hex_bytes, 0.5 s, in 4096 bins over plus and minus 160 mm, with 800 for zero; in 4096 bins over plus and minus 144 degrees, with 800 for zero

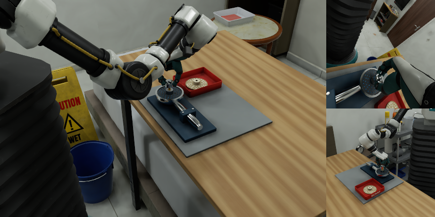R 11 591 949, -1 100 0, -94 -1 35, 22, tips 15 27 124, 24 64 125, 6 64 125, -10 42 56, -22 42 51. Base. Camera 696, -1 60 80, 100 2 0

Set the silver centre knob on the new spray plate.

7FD80084B800800800EC8800800800800800800800800800800800800800800800800800800
